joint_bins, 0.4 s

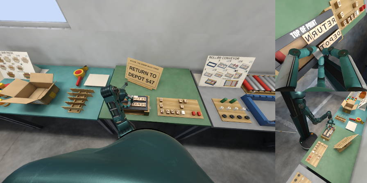R joints -44 20 114 -26 -107 158, 419 172 940, 11 -53 -84, -76 -59 27, 23, tips 0 -24 152, 10 6 148, -21 12 152. Torso joints 668. Base. Camera 101 21 1554, 57 16 -81, 27 -96 0

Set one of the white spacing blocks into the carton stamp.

129 120 133 134 137 124 15 128 128 128 128 128 128 128 128 128 128 128 128 128
